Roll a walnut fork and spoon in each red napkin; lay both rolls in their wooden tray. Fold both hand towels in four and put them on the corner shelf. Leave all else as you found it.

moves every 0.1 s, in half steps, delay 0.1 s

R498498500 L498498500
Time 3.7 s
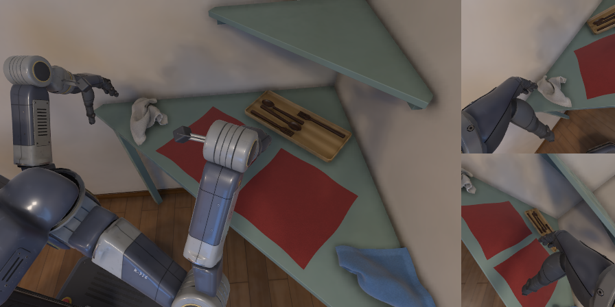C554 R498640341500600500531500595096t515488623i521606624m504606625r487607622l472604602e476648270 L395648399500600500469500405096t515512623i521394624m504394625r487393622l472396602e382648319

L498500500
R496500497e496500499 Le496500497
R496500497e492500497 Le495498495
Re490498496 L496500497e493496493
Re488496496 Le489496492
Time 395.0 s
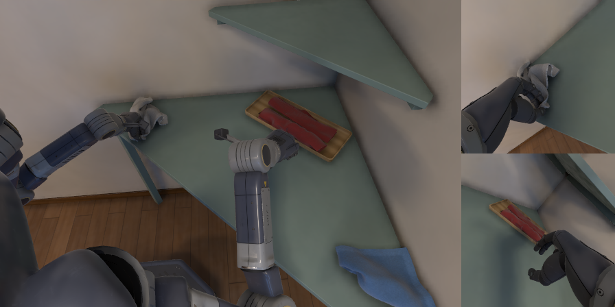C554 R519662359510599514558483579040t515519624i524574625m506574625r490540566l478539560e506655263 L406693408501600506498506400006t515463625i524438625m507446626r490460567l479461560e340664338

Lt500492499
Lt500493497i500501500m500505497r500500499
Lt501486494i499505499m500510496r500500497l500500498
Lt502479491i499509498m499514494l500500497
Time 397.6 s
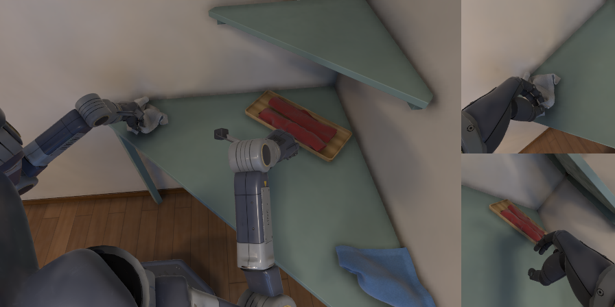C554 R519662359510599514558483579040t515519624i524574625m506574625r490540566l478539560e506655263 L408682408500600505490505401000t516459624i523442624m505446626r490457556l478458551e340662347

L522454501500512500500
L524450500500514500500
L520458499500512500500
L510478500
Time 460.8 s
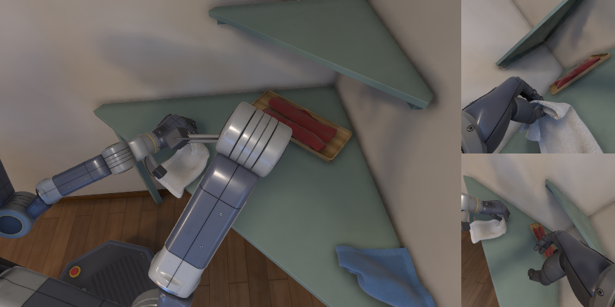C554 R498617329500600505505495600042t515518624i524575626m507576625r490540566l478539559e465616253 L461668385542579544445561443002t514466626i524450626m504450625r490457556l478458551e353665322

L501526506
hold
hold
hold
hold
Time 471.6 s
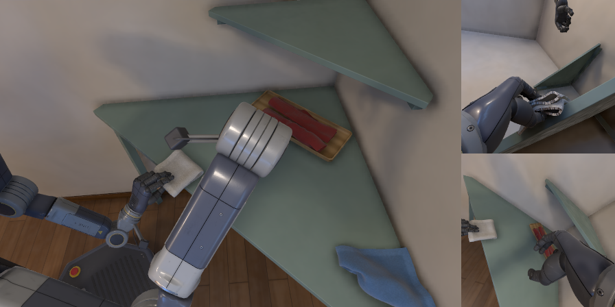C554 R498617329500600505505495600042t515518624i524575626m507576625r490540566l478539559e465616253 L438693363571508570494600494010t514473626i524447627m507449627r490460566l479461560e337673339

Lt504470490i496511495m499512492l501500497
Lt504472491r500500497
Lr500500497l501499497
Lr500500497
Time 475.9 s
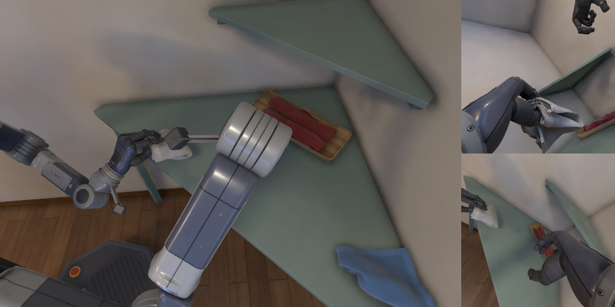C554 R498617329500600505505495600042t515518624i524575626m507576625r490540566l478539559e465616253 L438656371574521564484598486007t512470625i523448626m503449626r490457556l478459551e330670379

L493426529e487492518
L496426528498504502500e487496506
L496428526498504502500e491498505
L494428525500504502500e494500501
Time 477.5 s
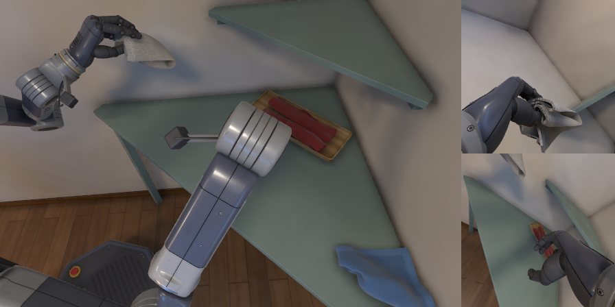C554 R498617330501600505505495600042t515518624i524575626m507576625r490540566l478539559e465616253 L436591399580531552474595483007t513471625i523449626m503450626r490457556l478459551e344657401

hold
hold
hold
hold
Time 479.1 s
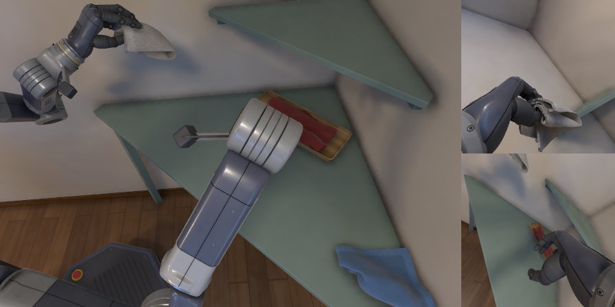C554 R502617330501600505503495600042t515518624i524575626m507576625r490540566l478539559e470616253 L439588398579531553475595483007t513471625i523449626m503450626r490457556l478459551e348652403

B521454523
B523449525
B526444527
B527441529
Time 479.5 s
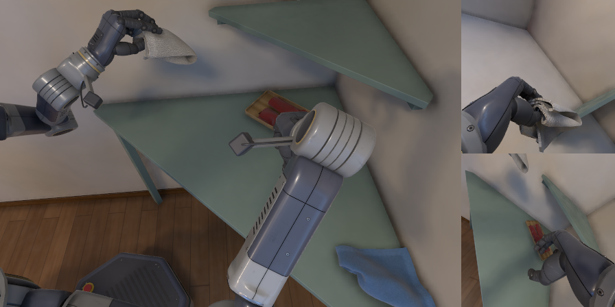C554 R517617328500600505497495600042t515518624i524575626m507576625r490540566l478539559e491616249 L450588393575531558475595481007t512471625i523449626m503450626r490457556l478459551e360652392

B528440529
B528440529
B527441529
B526444527
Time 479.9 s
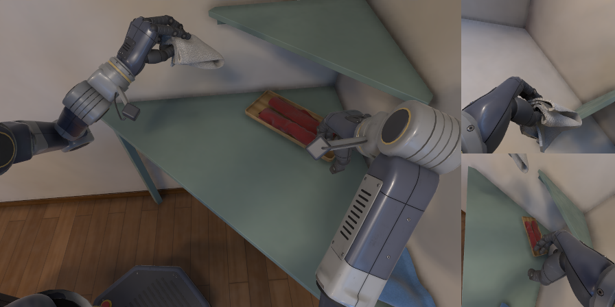C554 R539617328500600505488495599042t515518624i524575626m507576625r490540566l478539559e519616247 L467588386570531564477595479007t512471625i523449626m503449626r490457556l478459551e376652377

B523449525
B520456522
B517463519
B514470514
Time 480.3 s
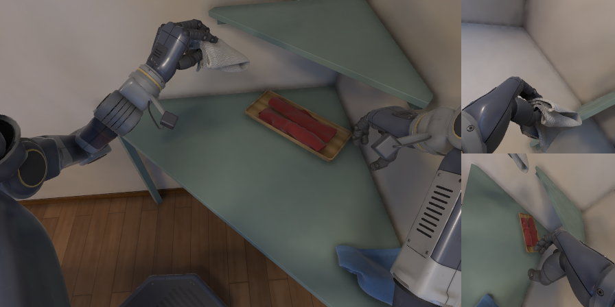C554 R558617329499600505480495598042t515518624i524575626m507576625r490540566l478539559e544616247 L481588382565531570479595478007t512471625i523449626m503449626r490457556l478459551e391652366

L494498501498500500500 B510479510
B505488506
hold
hold
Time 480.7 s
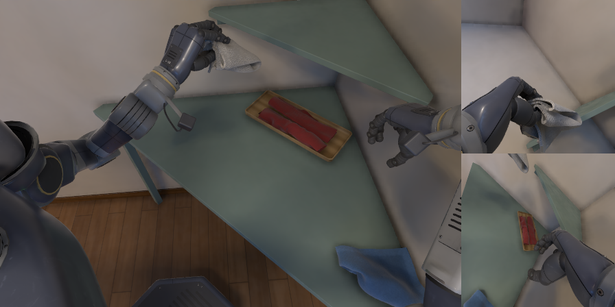C554 R566617331499600505477495597042t515518624i524575626m507576625r490540566l478539559e555616248 L488588380562532572479595476007t512471625i523449626m503449626r490457556l478459551e398652362

hold
L498500500
hold
hold
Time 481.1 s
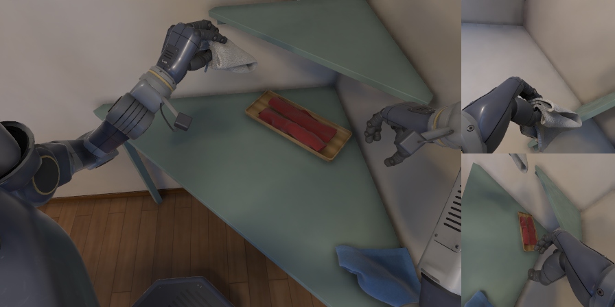C554 R565617331499600505477495597042t515518624i524575626m507576625r490540566l478539559e555616248 L486588381562531572480595476007t512471625i523449626m503449626r490457556l478459551e398652362

hold
hold
hold
hold
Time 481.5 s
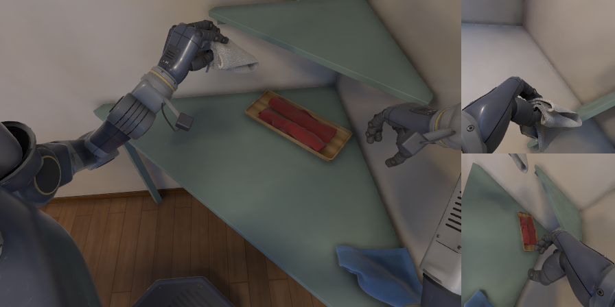C554 R565617330499600505477495597042t515518624i524575626m507576625r490540566l478539559e555616248 L487588381562532572479595476007t512471625i523449626m503449626r490457556l478459551e398652362

hold
L519492523502500498500
L537486546503500496500
L542486555503500496500
L541488551505500497500e513480518
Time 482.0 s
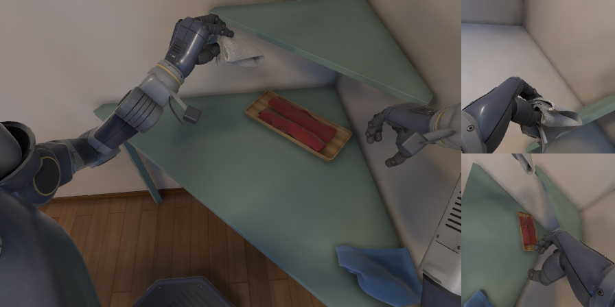C554 R565617330499600505477495597042t515518624i524575626m507576625r490540566l478539559e555616248 L491586386563530572480595477007t512471625i523449626m503449626r490457556l478459551e400651363

L537488548505500497500
L535490546505500497500
L534494544505500497500
L532496541505500495500
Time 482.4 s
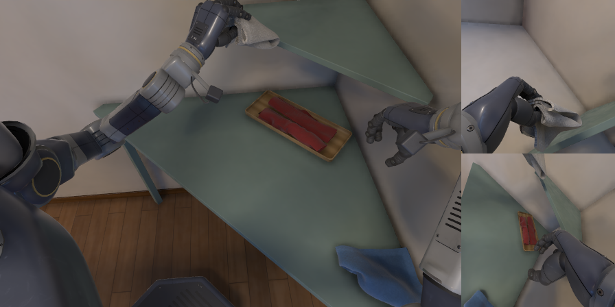C554 R565617331499600505477495597042t515518624i524575626m507576625r490540566l478539559e555616248 L499584396563527573482596480007t512470625i523449626m503449626r490457556l478459551e403647367

L532498541
L534502542503500496500e519490507
L532502541505500497500
L532502541505500497500
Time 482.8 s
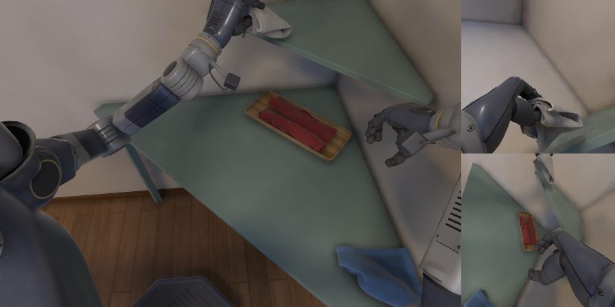C554 R565617331499600505477495597042t515518624i524575626m507576625r490540566l478539559e555616248 L507584406564524573484597482007t512470625i523449626m503449626r490457556l478459551e408645368

L528504539503500494500
L525506532503500494500
L519508521505500497500
L510508514505500497500
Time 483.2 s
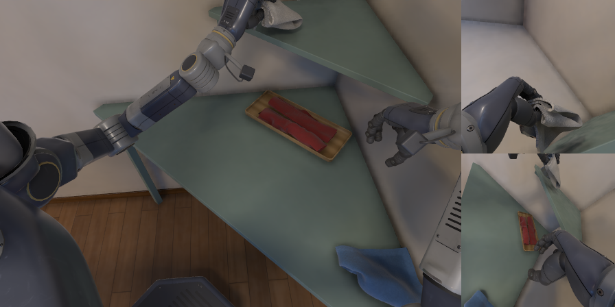C554 R565617331499600505477495597042t515518624i524575626m507576625r490540566l478539559e555616248 L515585416565520574488598485007t512470625i523449626m503449626r490457556l478459551e413645367

L503512507
L498516500502500498500
L495522495503500496500
L493528495503500496500
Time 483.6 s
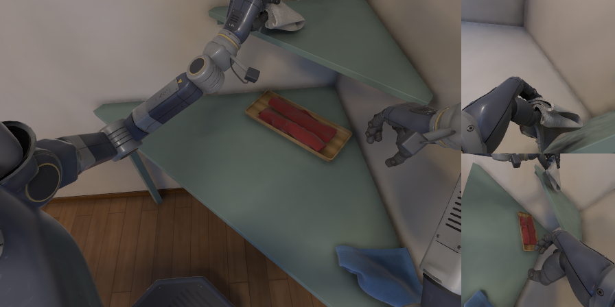C554 R565617331499600505477495597042t515518624i524575626m507576625r490540566l478539559e555616248 L517588418565517574489599487007t512470625i523448626m503449626r490457556l478459551e415648365

L493530493502500498500e495522479
L493530493502500498500e493520481
L493528493
L491528493
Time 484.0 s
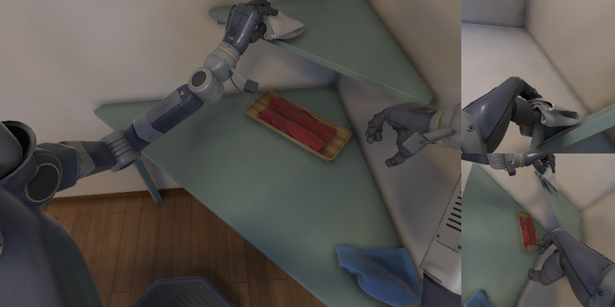C554 R565617331499600505477495597042t515518624i524575626m507576625r490540566l478539559e555616248 L516595416565514574491599489007t512470625i523448626m503449626r490457556l478459551e414653360

L489528492
L489528490
L490528488
L490526488
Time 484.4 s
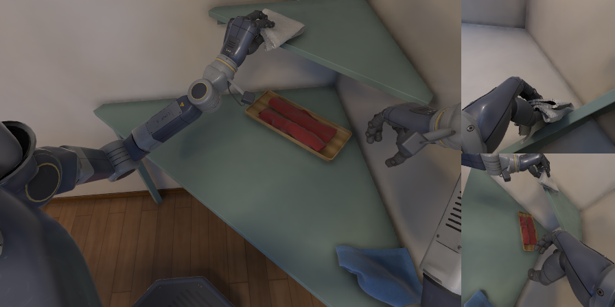C554 R565617330499600505477495597042t515518624i524575626m507576625r490540566l478539559e555616248 L515600415565514574491599489007t512470625i523448626m503449626r490457556l478459551e412658355

L493516493
hold
hold
L496498499
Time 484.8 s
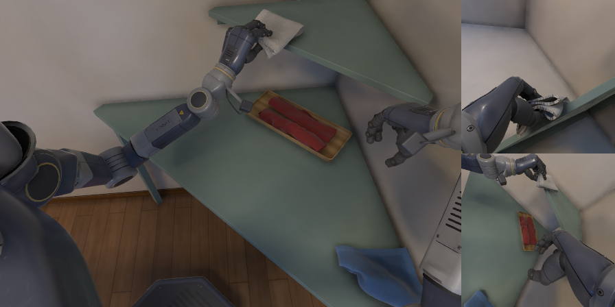C554 R565617331499600505477495597042t515518624i524575626m507576625r490540566l478539559e555616248 L513605414565514574491599489007t512470625i523448626m503449626r490457556l478459551e411660352

hold
L498498500
L501496504498500502500
L505494507495500505500
L507492507493500505500
L505494507493500503500
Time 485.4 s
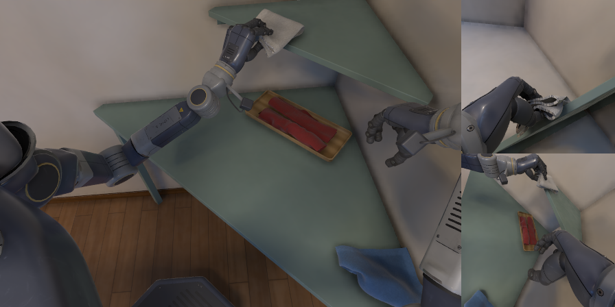C554 R565617330499600505477495597042t515518624i524575626m507576625r490540566l478539559e555616248 L514605415565517574489599488007t512470625i523449626m503449626r490457556l478459551e411659353

L505494507495500505500
L505494505495500505500
L505494507495500505500
L505496507495500503500
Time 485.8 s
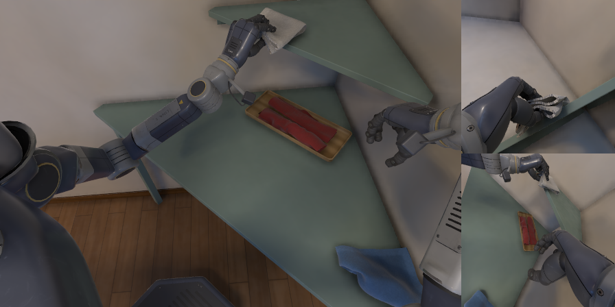C554 R565617331499600505477495597042t515518624i524575626m507576625r490540566l478539559e555616248 L516604416564522573485597483007t512470625i523449626m503449626r490457556l478459551e412656357

L505494507495498503500
L505496507493500505500
L505496507495500505500
L505494507495500503500
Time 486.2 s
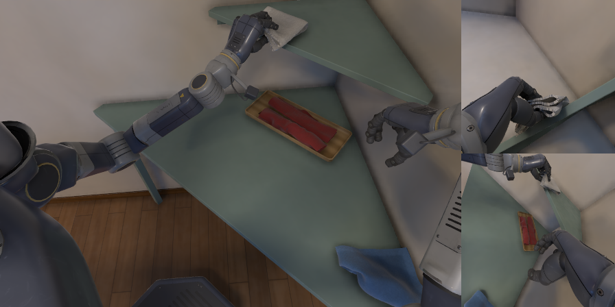C554 R565617331499600505477495597042t515518624i524575626m507576625r490540566l478539559e555616248 L518603418563527572482596479007t512470625i523449626m503449626r490457556l478459551e413653360

L505494507495500503500
L505496507495500505500
L505496507495500505500
L505496507493500503500
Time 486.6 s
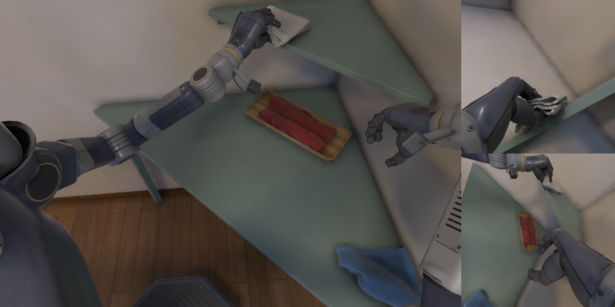C554 R565617331499600505477495597042t515518624i524575626m507576625r490540566l478539559e555616248 L519603420562532571479595476007t512471625i523449626m503449626r490457556l478459551e413649363

L505494507495500503500
L507496507495500503500
L505496507495500503500
L505496507495500505500
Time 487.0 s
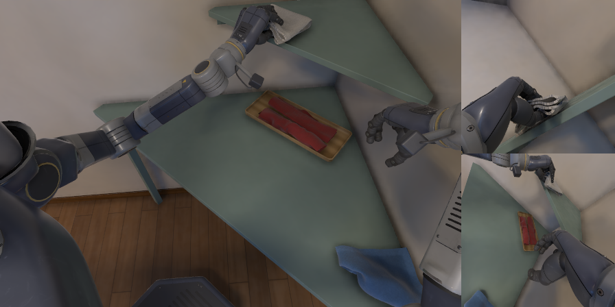C554 R565617331499600505477495597042t515518624i524575626m507576625r490540566l478539559e555616248 L521602422561536570476593473007t512471625i523449626m503449626r490457556l478459551e414646366

L505496507495500505500
L505496507495500503500
L505496507495500503500
L505496507495500503500
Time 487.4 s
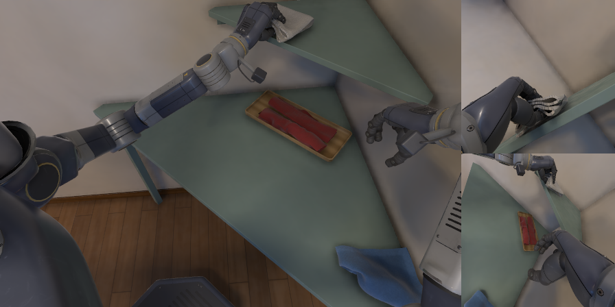C554 R565617331499600505477495597042t515518624i524575626m507576625r490540566l478539559e555616248 L523602423560541569473591470007t512471625i523449626m503450626r490457556l478459551e415642369

L507498507495500503500
L507498507
L505498507498500502500
L505496507498500502500
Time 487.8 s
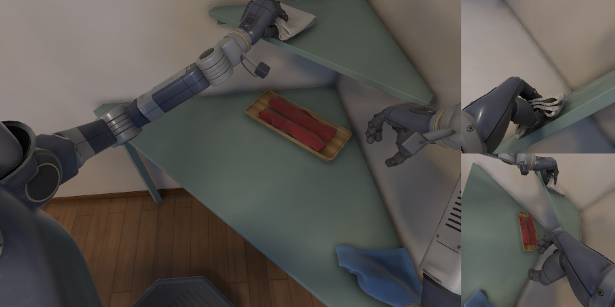C554 R565617331499600505477495597042t515518624i524575626m507576625r490540566l478539559e555616248 L524602425559544567471590467007t512471625i523449626m503450626r490457556l478459551e416639371

L505498507498500502500
L505500507498500502500
L505498507498500502500
L505498507498498502500
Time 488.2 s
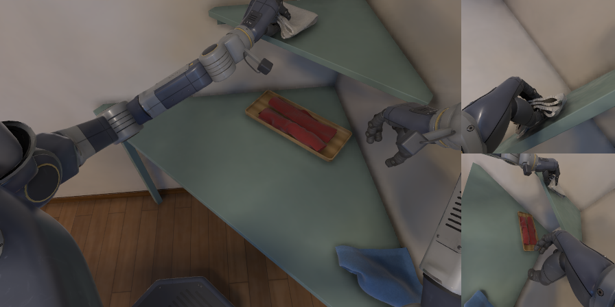C554 R565617331499600505477495597042t515518624i524575626m507576625r490540566l478539559e555616248 L526602427559546567469589465007t512471625i523449626m503450626r490457556l478459551e418637372

L505498507498500502500
L505500507498500502500
L505500507498500502500
L505498507498500502500
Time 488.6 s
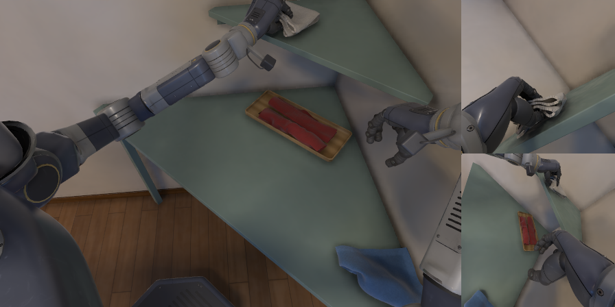C554 R565617331499600505477495597042t515518624i524575626m507576625r490540566l478539559e555616248 L528602429558548566468588464007t512471625i523449626m503450626r490457556l478459551e419635372

L505498507498500502500
L501500504
hold
L498498500
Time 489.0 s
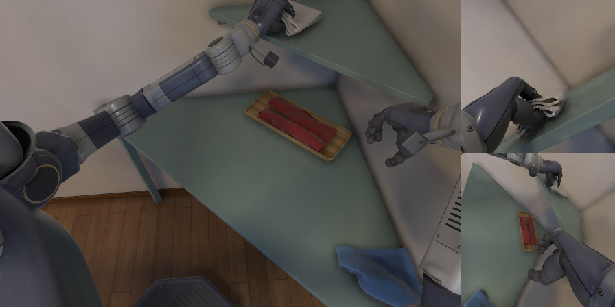C554 R565617331499600505477495597042t515518624i524575626m507576625r490540566l478539559e555616248 L529602430557550565467587463007t512471625i523449626m503450626r490457556l478459551e420633373

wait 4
L496496499
hold
hold
hold
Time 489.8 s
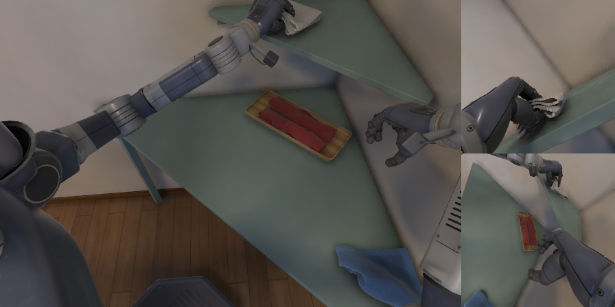C554 R565617331499600505477495597042t515518624i524575626m507576625r490540566l478539559e555616248 L529602431557549565467587463007t512471625i523449626m503450626r490457556l478459551e421633373

Lt505474491i498510496m502510494r500500501
Lt504483495i500502499m503503497r500502502l500500502
Lt503495498i501487501m503490499r500502506l500501503
Lt502502499i500486501m502485500r500502509l501502507
Li500484500m500486499l500501504
Lt501505500i499492498m500489500
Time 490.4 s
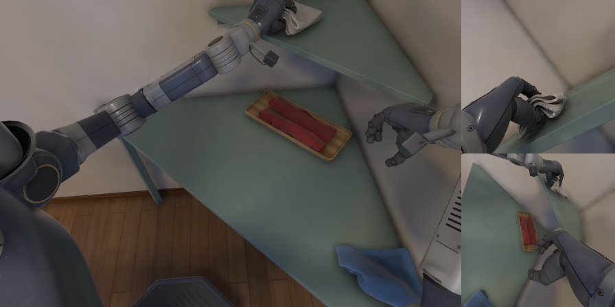C554 R565617331499600505477495597042t515518624i524575626m507576625r490540566l478539559e555616248 L529602431557550565467587463014t515469624i524439627m506441625r490460561l478460554e420633373

Li500498499m500496500r500500502l500500502
Lt500501500m500500501
L495498495i500502500m500502500
L491498491t500499500m500502500l500500501
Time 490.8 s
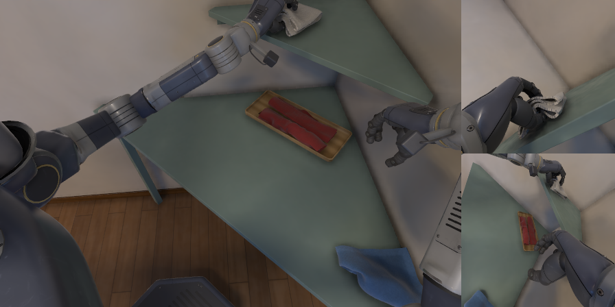C554 R565617331499600505477495597042t515518624i524575626m507576625r490540566l478539559e555616248 L529602431557550565467587463027t515473624i524432625m506432625r490460566l478460558e421633373

L486500486
L482498483
L481498481l501501501
L481498479
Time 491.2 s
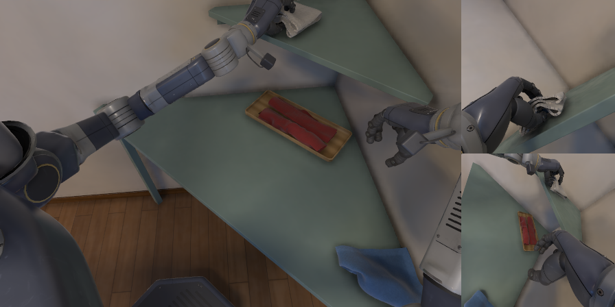C554 R565617331499600505477495597042t515518624i524575626m507576625r490540566l478539559e555616248 L527602428557550565467587463024t515473624i524434625m506433625r490460566l478460559e419635373

L481498479
L479498478e486504502
L478496474
L474496472
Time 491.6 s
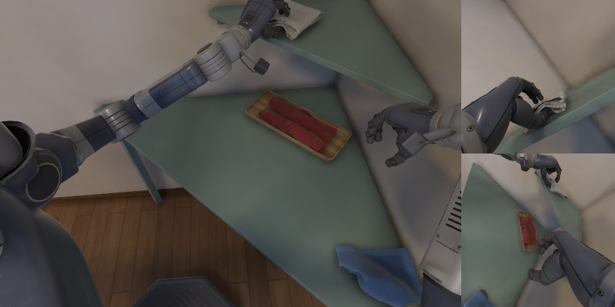C554 R565617330499600505477495597042t515518624i524575626m507576625r490540566l478539559e555616248 L523602424557550565467587463024t515473624i524434625m506434625r490460566l479461560e415637372

L472496471
L470496469
L469494465498500502500t500507500i500493500m500493500
L465492462495500505500t500508500i500492500m500492500
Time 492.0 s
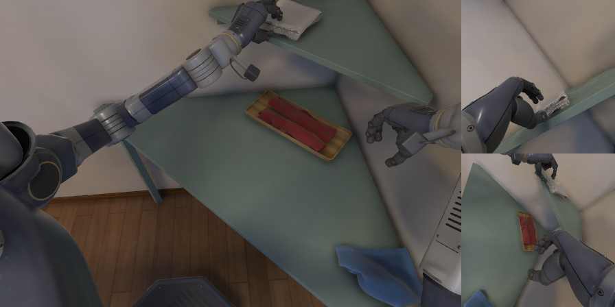C554 R565617331499600505477495597042t515518624i524575626m507576625r490540566l478539559e555616248 L517601417557549565467587463024t515473624i524434625m506434625r490460566l479461560e411640371

L460492459491500507500e478490509
L454488456491500509500e476486510
L449486453491500509500e478486509
L445484451491500509500e480486509
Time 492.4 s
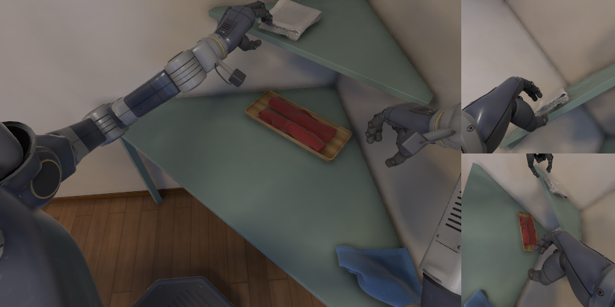C554 R565617331499600505477495597042t515518624i524575626m507576625r490540566l478539559e555616248 L509600408555556563463583458040t515480624i524426625m506426625r490460566l479461560e406639372

L452486456491500507500e487486508
L473490476495500505500
hold
hold
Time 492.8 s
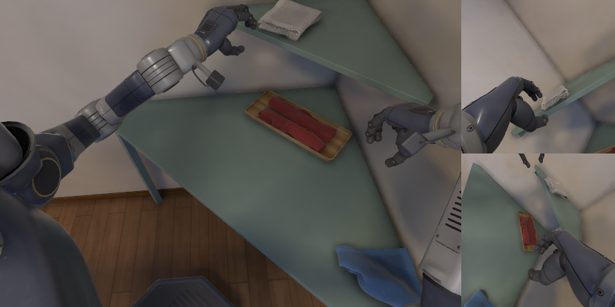C554 R565617330499600505477495597042t515518624i524575626m507576625r490540566l478539559e555616248 L500597400552561559460579454040t515480624i524426625m506426625r490460566l479461560e403636374

hold
hold
R496502477502510500500 L496504485497506504500
R495504455502520500500 L496508471493514507500
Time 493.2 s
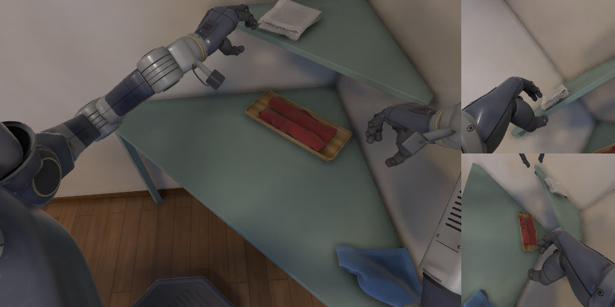C554 R565617331499600505477495597042t515518624i524575626m507576625r490540566l478539559e555616248 L500597400552562559459579454040t515480624i524426625m506426625r490460566l479461560e403636374

R496506447502522500500 L498510463493516509500
R496508447504522501500 L500510464493516509500
R498512449504522501500 L502514464491516509500
R498514451502522500500 L501516466490516511500
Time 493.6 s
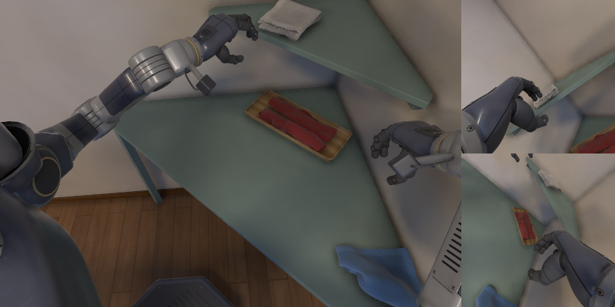C554 R565619320500600508493492599042t515518624i524575626m507576625r490540566l478539559e553623238 L500600393554568550449573455040t515480624i524426625m506426625r490460566l479461560e401635374

R498516451502522500500 L502516464492518511500
R498516451502522500500 L502516462493518509500
R500516451502522500500e482524457 L502518460491516509500
R500516451502522500500 L502520460491516509500
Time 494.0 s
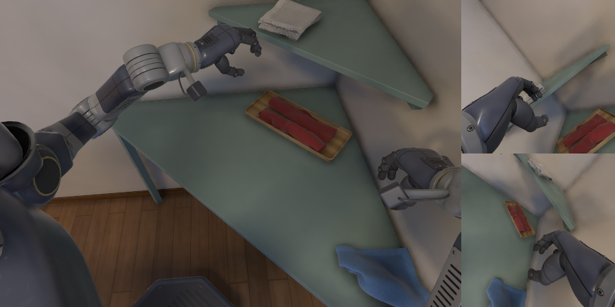C554 R565622311501600510508490599042t515518624i524575626m507576625r490540566l478539559e550630229 L501604386554574540439567457040t515480624i524426625m506426625r490460566l479461560e400634375

R502518452502524498500 L505522458494518511500e497490504
R501520454502526498500 L505524456496520515500
R501524454502528498500 L505524456496520515500
R501528454502530498500 L507526455494520513500
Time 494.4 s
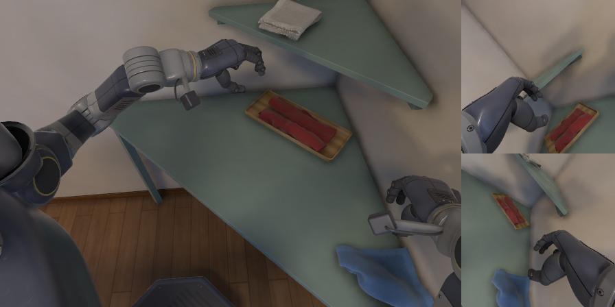C554 R566627299504599511528488595042t515518624i524575626m507576625r490540566l478539559e544637220 L502609375551581527427558463040t515480624i524426625m506426625r490460566l479461560e400633376

R501530454502528498500 L509528453494520513500
R501530454500528498500 L511530453496520515500
R503532454500528498500 L511532453496520515500
R503534456502528498500 L512534451496520515500
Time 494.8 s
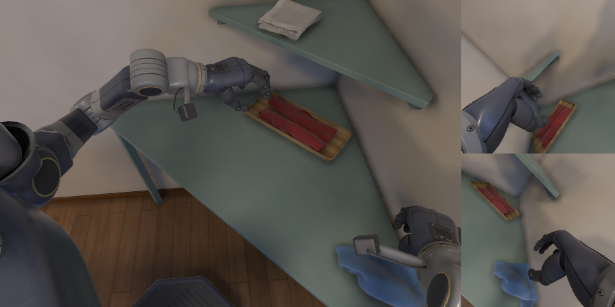C554 R566632291507599512546486588042t515518624i524575626m507576625r490540566l478539559e536645213 L504615366546587518418549472040t515480624i524426625m506426625r490460566l479461560e403632376

R503536456502528498500 L512536449496522514500e516496501
R503538456502530498500 L512536447496522514500
R503540456502528498500 L512536447494520513500
R505540458502526500500 L514536450494518513500
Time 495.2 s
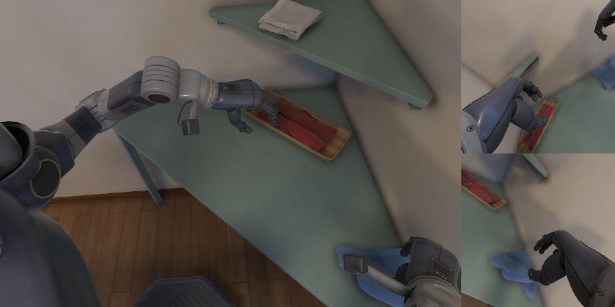C554 R568640281511599512564484575042t515518624i524575626m507576625r490540566l478539559e524655210 L507623355538592508409539484040t515480624i524426625m506426625r490460566l479461560e407631376

R504524474500516500500 L509522469496512510500
R499506492
L496500499
hold
